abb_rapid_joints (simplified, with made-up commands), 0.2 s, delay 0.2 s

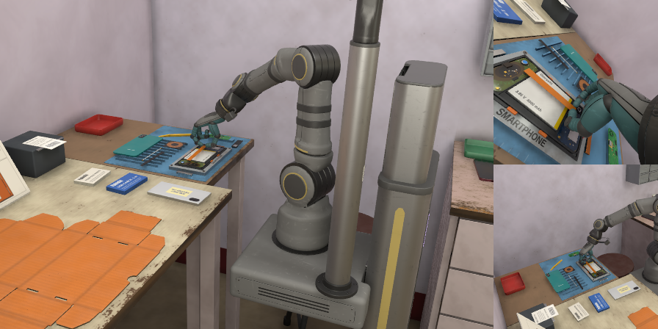R joints 17 -4 -22 123 41 38 -67, 406 -171 19, 4 5 -100, 100 0 4, 2, tips 15 29 90, 16 48 92, 6 38 53. Torso joints 340. Base. Camera -214 1134 581, 32 -86 -39, -93 -36 3
MoveAbsJ [17.3,-4.4,-21.7,122.9,41.2,38.3,-66.5], v10, fine, tool0;
g_MoveTo 1.6;
Set_thumb [15.2,28.8,90.0];
Set_index [15.5,48.3,91.5];
Set_middle [5.6,37.7,53.2];
Set_torso [340.0];
Set_base [0.0,0.0,0.0];

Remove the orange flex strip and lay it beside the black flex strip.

MoveAbsJ [17.6,-5.1,-21.6,121.3,39.5,40.8,-63.9], v40, fine, tool0;
g_MoveTo 0.0;
Set_thumb [15.2,32.2,88.2];
Set_index [16.3,43.8,89.3];
Set_middle [5.6,37.7,53.1];
Set_base [0.1,-0.2,0.0];
